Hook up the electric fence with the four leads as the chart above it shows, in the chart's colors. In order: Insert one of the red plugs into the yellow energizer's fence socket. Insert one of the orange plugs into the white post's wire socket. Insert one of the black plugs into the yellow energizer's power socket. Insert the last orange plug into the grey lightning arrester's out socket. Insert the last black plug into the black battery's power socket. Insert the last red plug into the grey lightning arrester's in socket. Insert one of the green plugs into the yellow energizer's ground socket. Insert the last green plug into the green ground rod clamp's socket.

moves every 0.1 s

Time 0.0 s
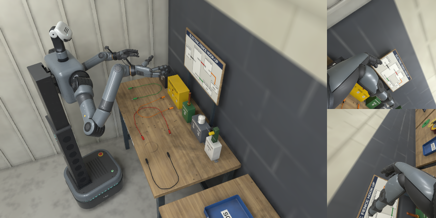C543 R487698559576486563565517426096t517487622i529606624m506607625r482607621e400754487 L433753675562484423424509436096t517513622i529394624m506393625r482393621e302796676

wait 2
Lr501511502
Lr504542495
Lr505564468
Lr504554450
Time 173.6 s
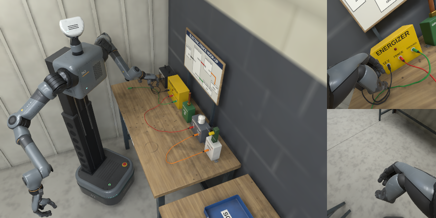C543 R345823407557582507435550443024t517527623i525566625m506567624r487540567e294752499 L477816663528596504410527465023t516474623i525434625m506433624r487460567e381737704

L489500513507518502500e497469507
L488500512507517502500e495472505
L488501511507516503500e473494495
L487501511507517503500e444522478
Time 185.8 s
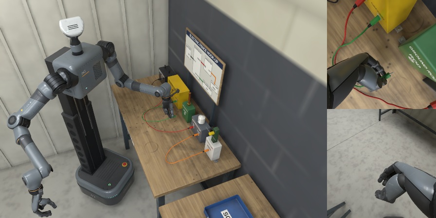C543 R345823407557582507435550443024t517527623i525566625m506567624r487540567e294752499 L511831589531563429524423441006t517465623i525442624m506443624r486457556e417786640

L527500512
L525500511500499501500
L521500510
L515499507
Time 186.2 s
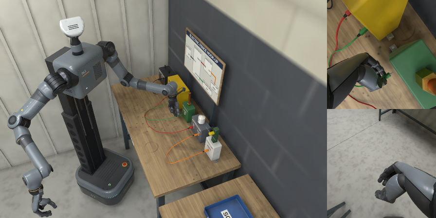C543 R345823407556582507435550443024t517527623i525566625m506567624r487540567e294752499 L521831594531563429526423442006t517465623i525442624m506443624r486457556e426783639

L510499504
L506500503
L505500502
L504500501
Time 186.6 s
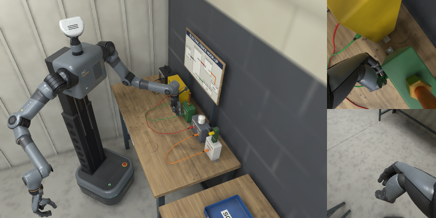C543 R345823407557582507435550443024t517527623i525566625m506567624r487540567e294752499 L525831595531564429526423442006t517465623i524442624m506443624r486457556e429782639

L503500502
Lt505470486i499518492m500514492
Lt506466483i498520491m500516491
L502500501t506463481i498522490m500518490
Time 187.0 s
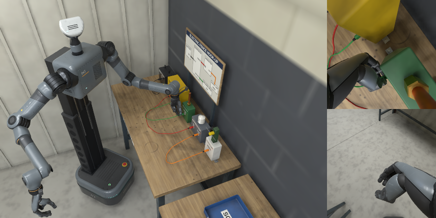C543 R345823407557582507435550443024t517527623i525566625m506567624r487540567e294752499 L525831595531564429526423442006t517465623i524442624m506443624r486457556e430782639

hold
hold
L504500502
L507500503
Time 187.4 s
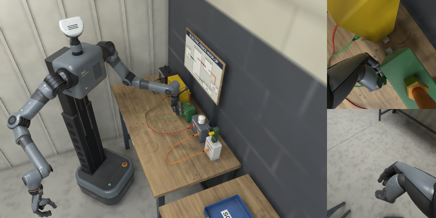C543 R345823407557582507435550443024t517527623i525566625m506567624r487540567e294752499 L525831595530564429526423442005t516465623i524443624m506443624r486457556e430781639

L509499503500499499500
L510499503
L510499504
L512498504501500498500
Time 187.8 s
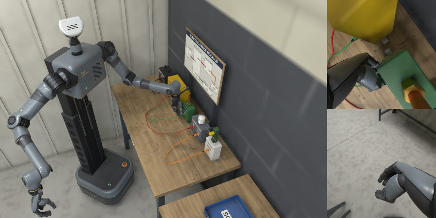C543 R344823407557582507435550443024t517527623i525566625m506567624r487540567e294752499 L526831596530564429527423442005t515465623i524443624m506443624r486457556e431781638

L512498504t507462479i498520490m500517490
L512498504500499498500
hold
hold
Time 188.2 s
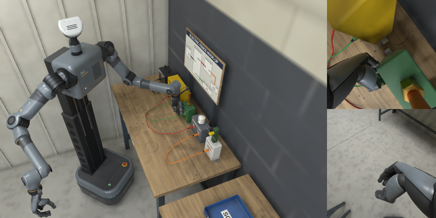C543 R344823407557582507435550443024t517527623i525566625m506567624r487540567e294752499 L526831595530564429527423442005t514464622i524442624m506441624r486457556e432781638

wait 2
L511499505501501496500
L511500505502502494500
L511499505501500497500
L512498504499497501500
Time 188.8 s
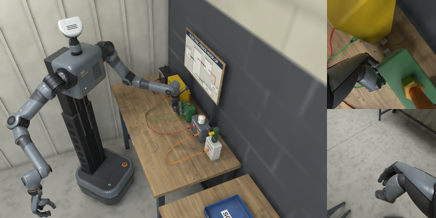C543 R344823407557582507435550443024t517527623i525566625m506567624r487540567e294752499 L526831595531564429524423441005t514464622i524442624m506442624r486457556e431781639

L512498504499496503500
L512498504499496502500
L512498504500498498500
L511499504501501495500
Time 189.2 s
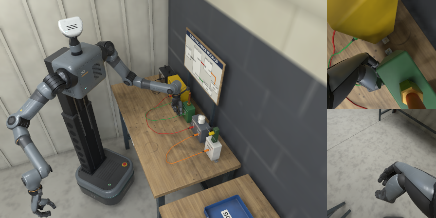C543 R344823407557582507435550443024t517527623i525566625m506567624r487540567e294752499 L527831595530564429529423443005t514463622i524442624m506441624r486457556e432780638

hold
L511499505501501497500
hold
hold
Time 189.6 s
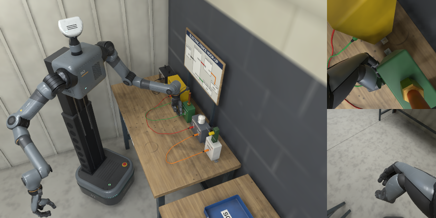C543 R344823407557582507435550443024t517527623i525566625m506567624r487540567e294752499 L527831595530564429526423442005t514463622i524442624m506441624r486457556e432781638

L506499503500499499500t508466482i498519491m500518491
L501500502500500500500t506472487i499516493m500514493r500500499
L500500501500500500500t505480492i499512495m500511495
L501500501500500500500t503487495i499508497m500507497
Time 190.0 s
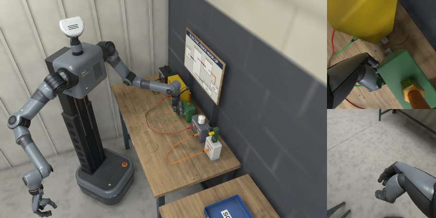C543 R345823407556582507435550443024t517527623i525566625m506567624r487540567e294752498 L526831595530564429527423442006t515464623i525442624m506442624r486457556e431781638

L501500501500499500500t503491497i500506498m500504498
R499500500 L502500499t502493498i500504499m500503499
L502500498500499500500t501495499i500503499m500502500r500500501
L502500498500498501500t501496499i500503499m500501500
